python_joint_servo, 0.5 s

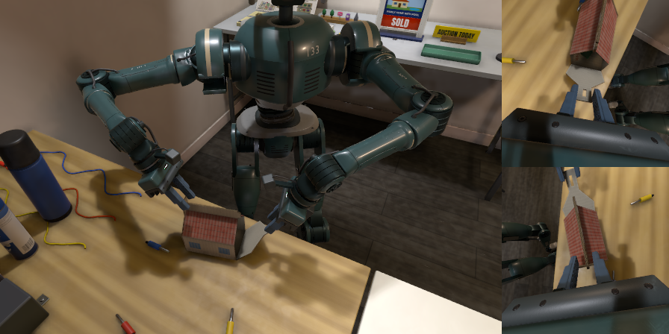R joints 55 81 -54 116 -74 71 -42, 403 -286 963, 15 48 -87, 95 -30 0, 27. L joints 88 13 -95 78 -69 63 -48, 467 -82 932, -15 -47 -87, -96 29 1, 28. Torso joints 380. Base. Camera 956 -145 1552, -75 3 -67, 6 100 -3
right.servo_j([0.957, 1.409, -0.941, 2.019, -1.299, 1.232, -0.739])
right.gripper.move(0.027)
left.servo_j([1.533, 0.227, -1.654, 1.369, -1.207, 1.103, -0.833])
left.gripper.move(0.028)
torso.move(0.380)
base.move(0.000, 0.000, 0.000)

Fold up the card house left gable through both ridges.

right.servo_j([0.957, 1.408, -0.941, 2.018, -1.297, 1.232, -0.742])
right.gripper.move(0.022)
left.servo_j([1.579, 0.086, -1.629, 1.312, -1.202, 1.112, -0.734])
left.gripper.move(0.022)
